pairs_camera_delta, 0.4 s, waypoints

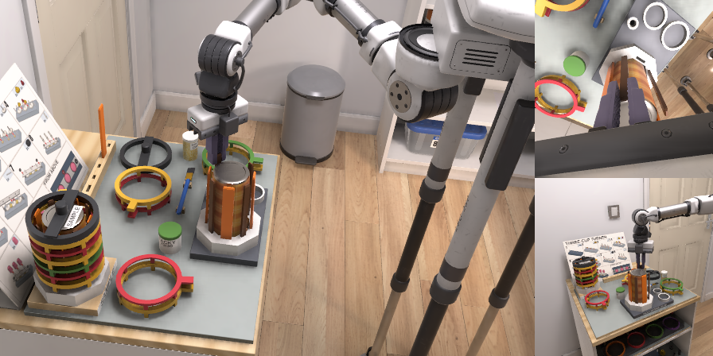R -101 -45 1285, -8 77 64, 77 -36 53, 11. Base. Camera 1005, 8 -76 -64

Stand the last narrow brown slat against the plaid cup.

position x=-1 y=+7 z=+6 grip=-11 | base forward=+0 left=+0 turn_left=+0.0
